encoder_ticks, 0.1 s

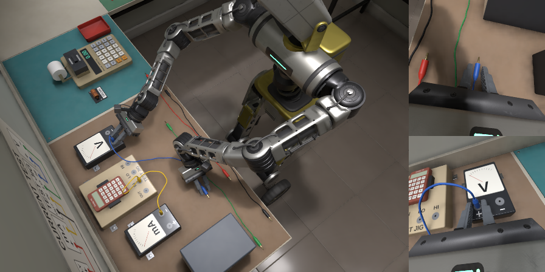R joints 46 41 -64 82 15 -44 60, 632 -257 60, 80 -3 -60, -3 -100 0, 21. L joints 75 -4 -116 59 72 -97 -25, 464 98 16, 4 64 -76, 100 -7 0, 20. Torso joints 467. Base. Camera 703 400 1182, -28 -37 -89, -81 59 1
2574,2511,1325,2977,2216,1547,2732,21,2903,2007,725,2715,2866,941,1764,20,467,0,0,2048

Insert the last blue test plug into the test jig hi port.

2575,2511,1325,2977,2217,1547,2732,21,2902,2006,724,2712,2866,943,1763,0,467,0,0,2048
